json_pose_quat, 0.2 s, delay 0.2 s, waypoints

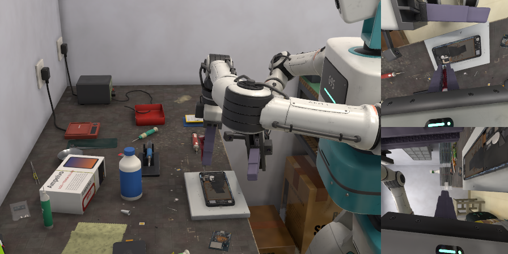R 311 -3 87, 15 99 -6, -16 -3 -99, 0. L 426 -92 81, 8 0 -100, -2 100 0, 11. Base. Camera 432 973 646, 3 -91 -41, -100 -4 1
{"right": {"position": [0.311, -0.003, 0.087], "rotation": [0.687, -0.718, 0.110, 0.002], "gripper": 0.000}, "left": {"position": [0.426, -0.092, 0.081], "rotation": [0.042, -0.009, 0.999, 0.001], "gripper": 0.011}, "base": [0.000, 0.000, 0.000]}

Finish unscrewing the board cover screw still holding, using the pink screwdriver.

{"right": {"position": [0.311, -0.003, 0.086]}, "left": {"position": [0.416, -0.096, 0.082], "rotation": [0.035, 0.424, 0.905, -0.016], "gripper": 0.000}}
